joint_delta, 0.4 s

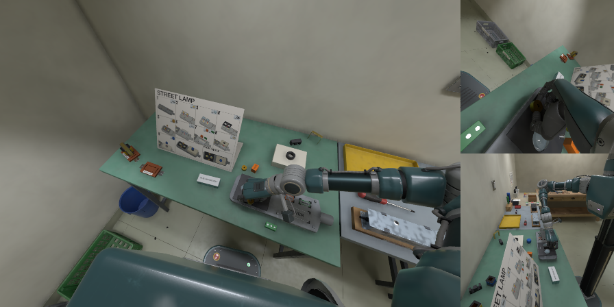R joints 82 47 -123 121 79 -24 -26, 334 -27 898, 3 2 -100, -10 99 2, 9, tips 15 31 107, 19 64 110, 6 45 69, -10 42 62, -21 41 56. Torso joints 800. Base. Camera 124 10 1511, 56 12 -82, 20 -98 0

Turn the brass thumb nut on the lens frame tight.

R499499500501495500505506t502496499i500504499m500500499r500500499l500500500 B500500500
